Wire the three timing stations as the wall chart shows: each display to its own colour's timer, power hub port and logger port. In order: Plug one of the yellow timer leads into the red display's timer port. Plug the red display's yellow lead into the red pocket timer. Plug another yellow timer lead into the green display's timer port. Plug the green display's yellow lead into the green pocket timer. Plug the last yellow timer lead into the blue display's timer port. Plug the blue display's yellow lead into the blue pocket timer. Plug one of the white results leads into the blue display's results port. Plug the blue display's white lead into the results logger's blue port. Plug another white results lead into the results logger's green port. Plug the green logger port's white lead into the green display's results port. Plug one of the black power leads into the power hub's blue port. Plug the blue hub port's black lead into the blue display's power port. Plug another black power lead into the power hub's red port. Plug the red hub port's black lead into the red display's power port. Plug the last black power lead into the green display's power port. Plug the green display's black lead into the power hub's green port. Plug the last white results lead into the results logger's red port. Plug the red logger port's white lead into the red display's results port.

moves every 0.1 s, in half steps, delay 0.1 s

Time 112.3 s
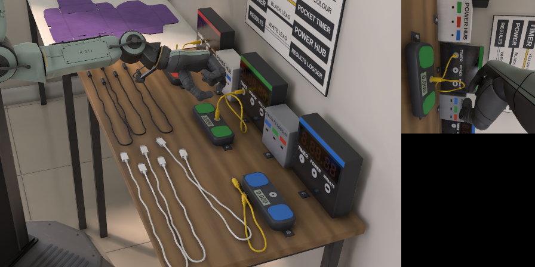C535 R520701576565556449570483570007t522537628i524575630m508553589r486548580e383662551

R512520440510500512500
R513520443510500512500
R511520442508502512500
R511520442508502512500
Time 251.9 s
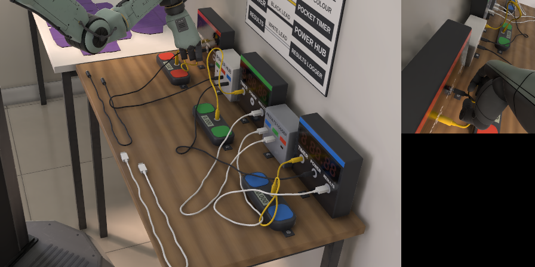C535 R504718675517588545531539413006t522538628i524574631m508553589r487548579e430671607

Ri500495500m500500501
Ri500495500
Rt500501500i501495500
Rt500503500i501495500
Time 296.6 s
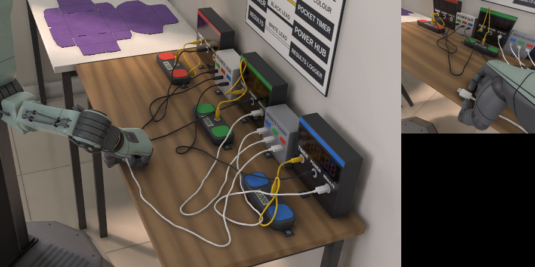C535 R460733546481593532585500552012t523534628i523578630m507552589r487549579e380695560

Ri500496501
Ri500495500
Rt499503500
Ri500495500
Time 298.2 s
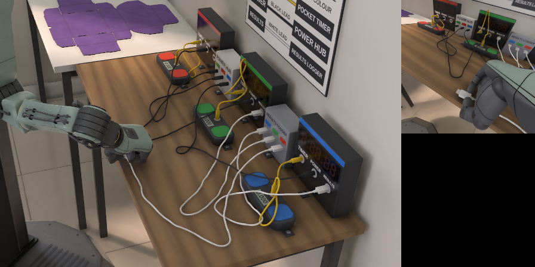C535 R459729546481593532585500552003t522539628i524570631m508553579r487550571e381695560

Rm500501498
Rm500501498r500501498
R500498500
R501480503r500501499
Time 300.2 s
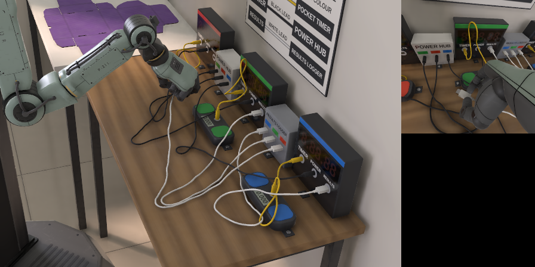C535 R493712607491590543594523474003t523539629i524570631m508554575r487552567e399695557

R519490586500544496500
R515492587498544495500
R513494590494546493500
R512494594492550493500
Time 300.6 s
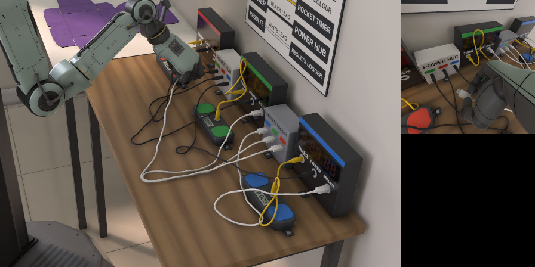C535 R498710627509591541580518442003t523539629i524570631m508554575r487552567e407693568

R510494593492548493500
R508494586494544493500
R508494582494542493500
R509500572493536495500
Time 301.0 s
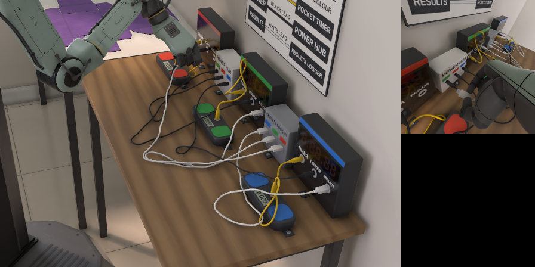C535 R501709646527592529555510417003t523539629i524570631m508554575r487552567e416686589

R511514562494530498500
R514524554496526499500
R513530539496518499500
R512538519500508500500
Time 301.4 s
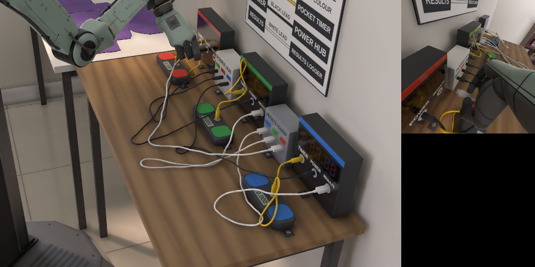C535 R504714657534592519537505407003t523539629i524570631m508554575r487552567e422676603

R508532507502502501500
hold
hold
Rt502508496i502492496
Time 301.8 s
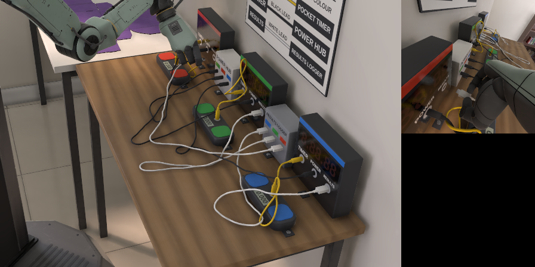C535 R505718658534592519536506407003t523539629i524570631m508554575r487552567e423676604

Rt501505497i501495497
R510500502498494499500
R521498506498486499500t501505498
R528496511498486499500
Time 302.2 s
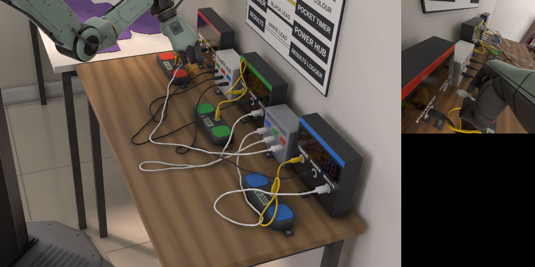C535 R507718659533592520541505409004t523539628i524570631m508554575r487552567e424675604

R530498511499488497500
R526498510499492497500
R521500506t501506498i501494497
R513500505i501495498
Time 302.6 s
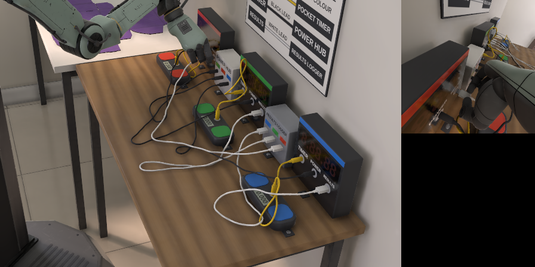C535 R513718661532592520547503412004t523539628i524570631m508554575r487552567e426673605

hold
R502498501t501507497i501494497
Rt501508497i501492496
Rt501509496i502491495
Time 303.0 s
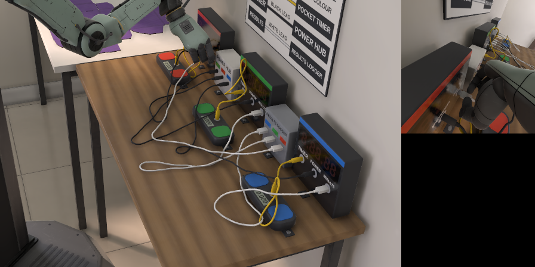C535 R513717662533592521547503412003t523539629i524570631m508554575r487552567e427673606

Rt501511495i502490495
Rt501512494i502489494
hold
hold
Rt502511495
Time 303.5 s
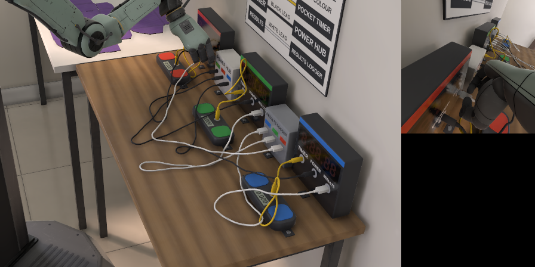C535 R513717662533592521547503412003t523539629i524570631m508554575r487552567e427673606

R496500499t501512494
R489500496t501511495i502490495
R487500495t501508497i501493497
Rt501505498i501495498
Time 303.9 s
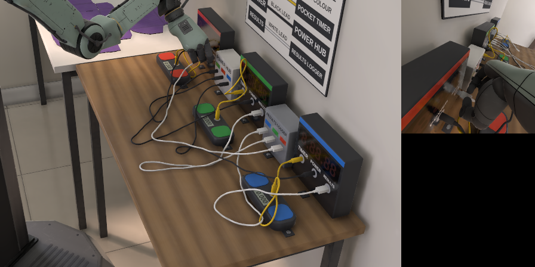C535 R512717661533592521547503412003t523539629i524570631m508554575r487552567e426674605

hold
hold
hold
R503500497505500504500
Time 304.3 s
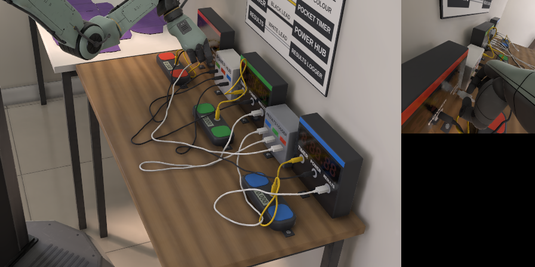C535 R512717661533592521547503412003t524539629i524570631m508554575r487552567e426674605

R508502496510498508500
R509500499506498507500
R508500501
R507500503
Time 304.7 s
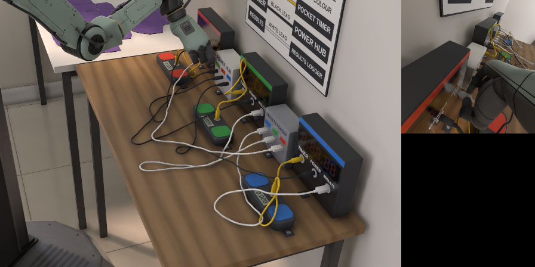C535 R513718661529593525547509412003t524539629i524570631m508554575r487552567e427674604

R507500503
R506498502
Rt501506497i501495497
Rt501508496i501494496
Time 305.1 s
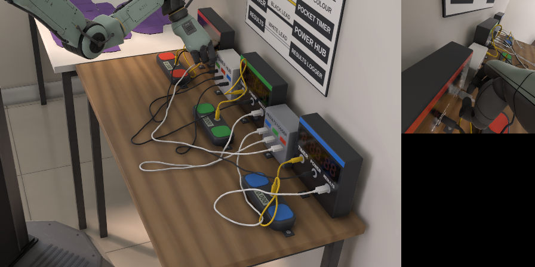C535 R514718661529593525547509412003t524539629i524570631m508554575r487552567e428673604

Ri501492496
Rt501510495i502491496
Rt501511494i502490495
Rt501512494i502489494
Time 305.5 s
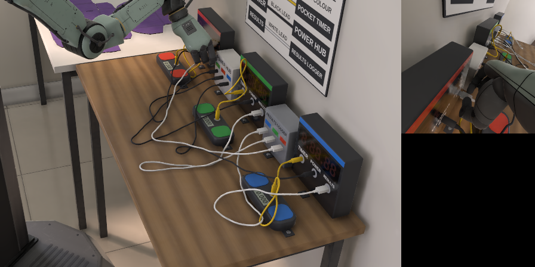C535 R514718661529593525547509412003t524539629i525570631m508554575r487552567e428673604

R503498503502502501500t502519489i503483489m500500501r500500501
R504496506506504502500t504528483i506475483
R508492507507506503500t504528482i506474482
R514492509506506502500t504529482i505473481
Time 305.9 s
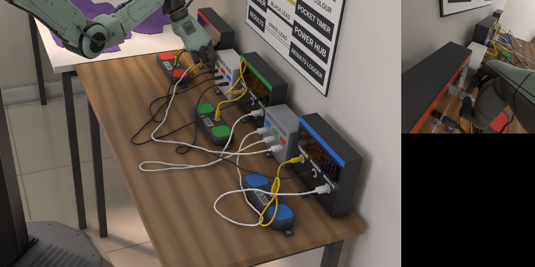C535 R514717661528592527544512411003t523540629i524570631m508554576r487552568e429673605

R515496512500506500500t505529481r500500499
R515496512494508500500
R514496514491506496500m500500499
R516496515487504495500
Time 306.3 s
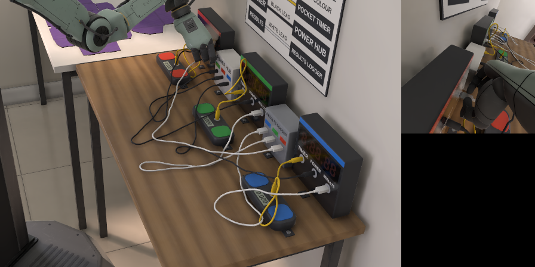C535 R515717662530593521538509408003t522540629i524570631m508554576r487552567e431669609

R517494513491504496500
R517494511501500498500t505529481
R518494509506498502500
R518496509507498503500
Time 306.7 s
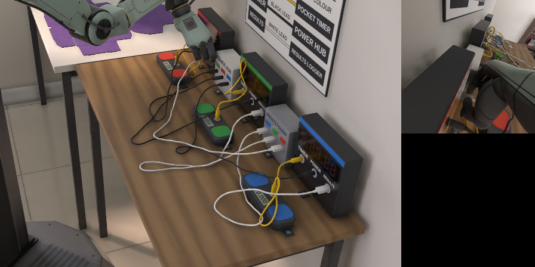C535 R516716663532593518535506407002t522540630i524570632m508554575r487552567e432666611

R518498509506492502500
R514500507502484501500
R513500505500484500500
hold
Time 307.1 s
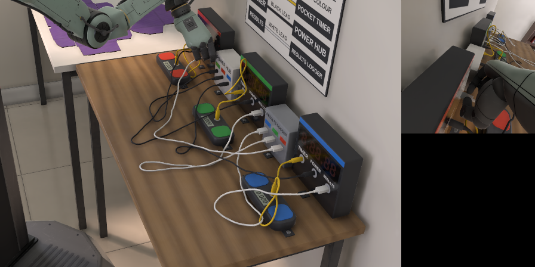C535 R516716663532592521539508408002t523540630i524570631m508554575r487552567e431669609

hold
Rt503523486i505478486
R515500506t501508496i502492496
R513502505501490503500t500499500i500501500
R511502504
R505500498500488504500t500499500
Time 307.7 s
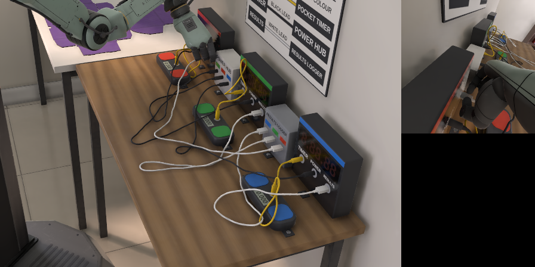C535 R515716663532592522539508408003t523540630i524570631m508554575r487552567e430669608

R498498489500486504500t500498500i500502500
R491500479501488503500t500496500i499504500
R486504474499490502500t500495499i499509500m500499504r500499503
R488504481t500493500i499511499m500499507r500499506
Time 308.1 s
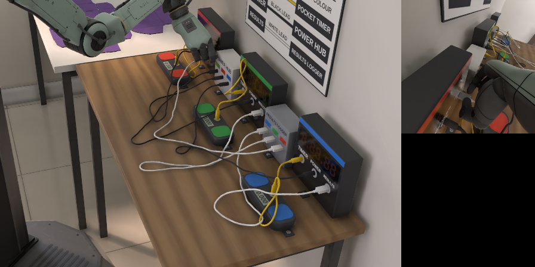C535 R514716660530592525545509411008t523536630i524573631m508554575r487551567e427675603

Rt499495499i499506499m500501508r500499507
Rt499498499m500500507r500499507
Rt499501499i500499500m500500507r500499506
Rr500498504
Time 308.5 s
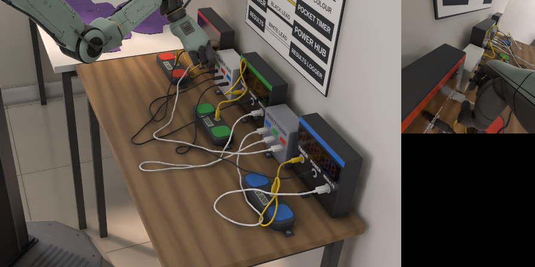C535 R513717658529593525547509412017t522531629i523581630m508553585r487550576e427675602

Rr500499503
R497500503499504497500t500503500i500497500m500500501
R493504508495512496500t500504500i500496500
R488506508491518495500t500501500i500499500
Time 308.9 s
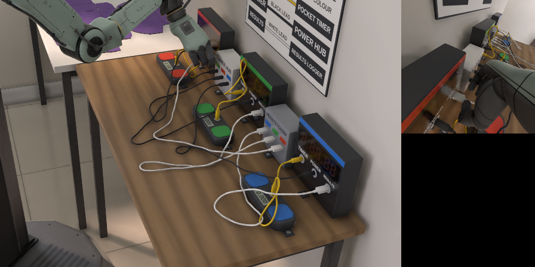C535 R512717659530592523545508411014t522533629i523579630m508553589r487548580e426674604

R488506508491520496500t501503499i501497499m500500498r500500498
R493506508493514497500t500501500i500499500m500500501r500499500
R497506503496506499500t500500499m500500501r500500501
R498506499t500503499i500496499m500500499r500500499
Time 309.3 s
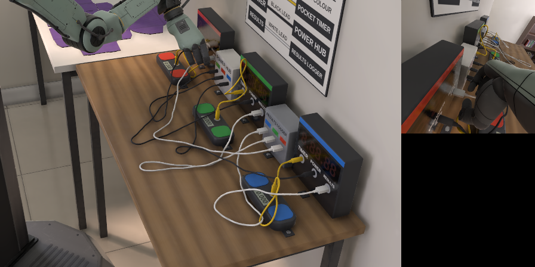C535 R510718660535593514534501406009t522536628i524576630m508553589r487548579e427670609

Rt500499500i500500501m500500501r500501500
Rt500502500i500497499m500500499r500500499
Rt500500501i500499501m500500501r500500501
R501500498t500504500i501495500
hold
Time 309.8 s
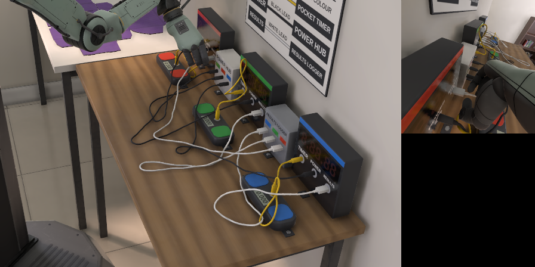C535 R510719660535593514534501406007t522537628i524574630m508553589r487548579e427670609

Rt500504500i501495500
Ri500495500
Rt500502500i500495500
Rt500503500i501495500
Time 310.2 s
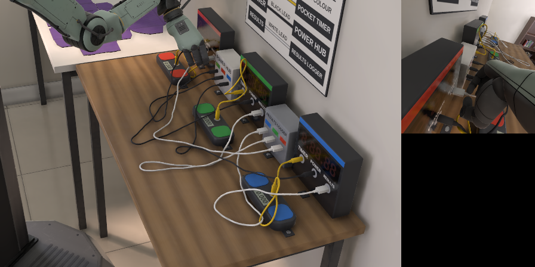C535 R510719660535593514534501406000t523541629i525568631m508553589r487548580e427670609

Rt500504500i500499500
Rt500504500i500501500
Rt500501500
Rt500502498i501496498m500500499r500500499
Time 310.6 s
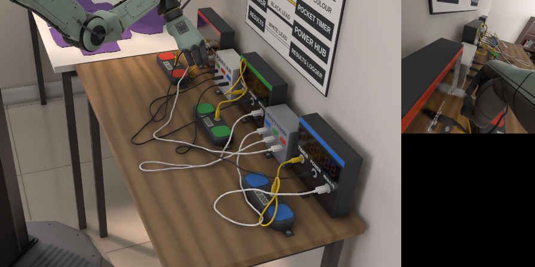C535 R510719660535593514534501406000t522545629i525566631m508553589r487548580e427670609

Rt500503498i501493497m500500496r500500496
R502498501i500494498
R505496504500504500500i500496498m500500496r500500496
R508496507500508500500i501496498m500500496r500500497
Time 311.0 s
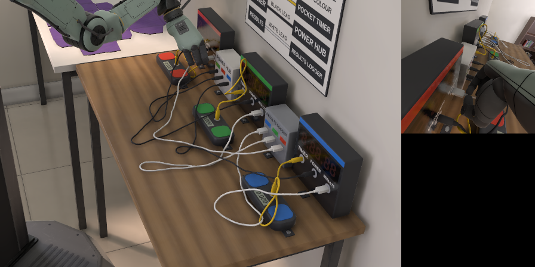C535 R511719660535593514533501406000t522545628i525564631m508553586r487548576e428670610

R512494513500510500500t501504498i501495497m500500496r500500497
R514492514500510500500t502505498i501494497m500500496r500501497
R515494512500508500500t502506498i501493497m500500496r500501497
R517494513503506499500t502506497i502491496r500501497
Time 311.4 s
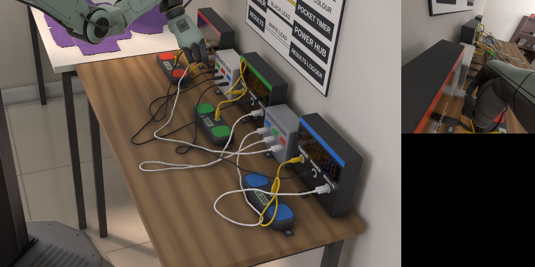C535 R511718661536593510526500403000t521546628i525565631m508553581r487549572e431665614

R517494513t502507497m500500497r500501497
Ri502490495m500501497
Rr500501498
Rr500502498
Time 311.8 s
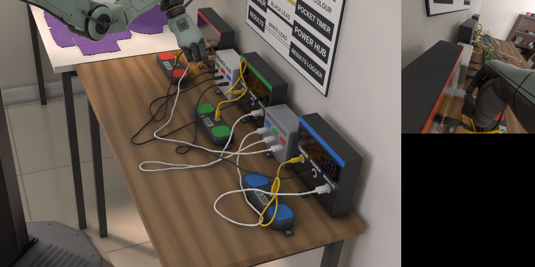C535 R511718661536593510524501403000t521547628i525566631m508554576r487550569e431664614

R515496510500498500500r500501499
R512496507500494500500t502501498i501495496m500499503r500499502
R506494502500490500500t501493500i499506499m500499507r500499506
R498488495500488500500t501487502i499513499m500497510r500496509
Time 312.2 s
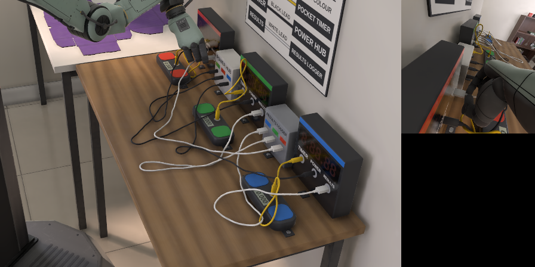C535 R511718661536593511527501404000t522546627i525567630m508553579r487550570e430666613

R490484486500488500500t500498502i500502501m499500507r500497508
R490478464499488502500t500499501i500501501m499501507r500499506
R498470444497490503500t500499500i500501500r500501504
R508464422493490506500t500493499i499508499r500501502
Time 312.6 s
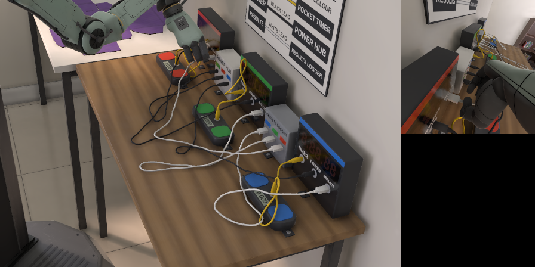C535 R510712654534593514536501407004t522540629i524573631m508553589r487548579e426674605

R517460404491490507500t500491501i499508500m500500501
R520460394493490508500t500494500i499506500
R520464390493490506500
R517470387493492506500
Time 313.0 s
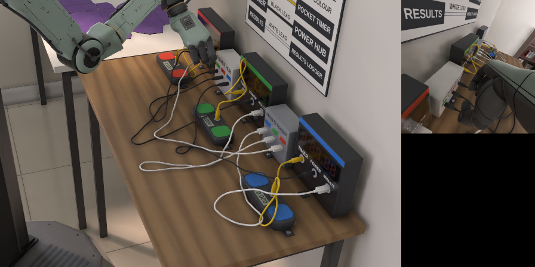C535 R514704631527596512544498410016t522532629i523581631m508553590r487549580e426681592

R516474389495492507500
R516476389495492507500
R517478387495492507500
R517478387495492507500
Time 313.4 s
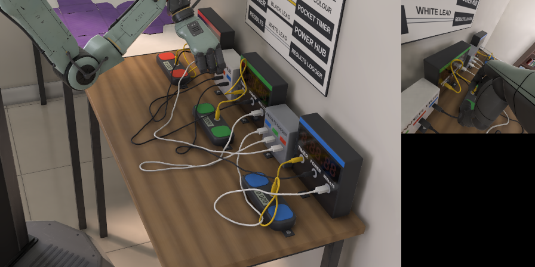C535 R517698606521597511550499413016t522531629i523581631m508553590r487549580e425686580

R517476387495492507500
R514476388495492507500
R514476388495492507500
R516476389495494507500
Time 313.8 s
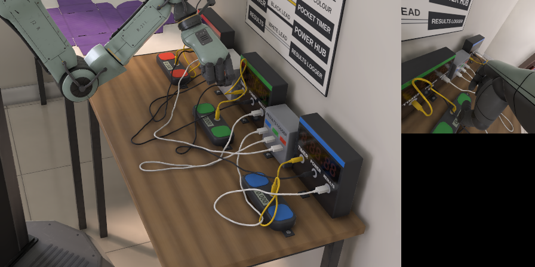C535 R520693581515598510556500417016t522531629i523581631m508553590r487549580e427687570

R516476389495494507500
R515476392493492506500
R514478399494492504500
R511484421496494505500
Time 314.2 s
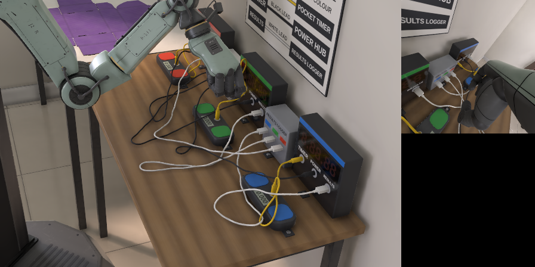C535 R523688557509599507561500421016t522531629i523581631m508553590r487549580e431686561

R507488447
R503494475
R500498494498500499500
hold
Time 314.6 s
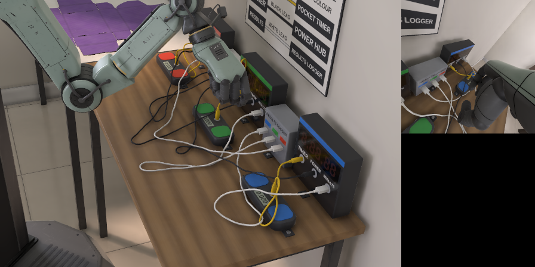C535 R524686549508599507562500422016t522531629i523581631m508553590r487549580e433686559

hold
R489502513501498498500t500496500i499503500
R476502530503494497500t500495500i499505500
R458502548504490495500
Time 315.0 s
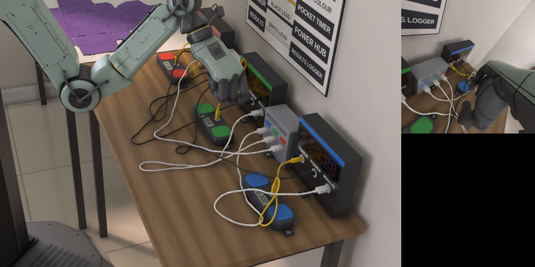C535 R522687552509599508564500423021t522528629i522584631m508553590r487549580e430687559

R445504563505486493500
R435506572507484492500
R431506577509482493500
R430506578508482495500
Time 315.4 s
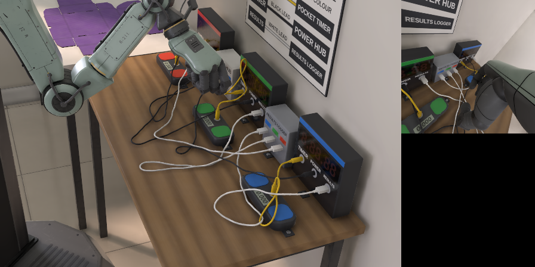C535 R508688568514598513573499431024t522527629i522586631m508553590r487549580e416692561

R432506579510484495500
R436506574510484495500
R441506567510484495500
R455504552508488496500
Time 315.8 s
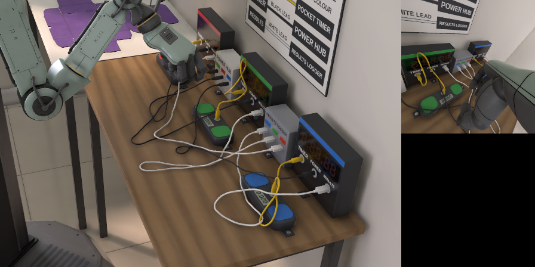C535 R494689585517596521580499440024t522527629i522586631m508553590r487549580e402695560

R470502534505492498500
R485502518504494500500
hold
hold
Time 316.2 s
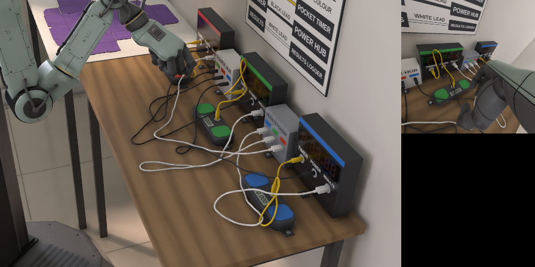C535 R490689589517596524583500444024t522527629i522586631m508553590r487549580e398695559

hold
hold
hold
hold
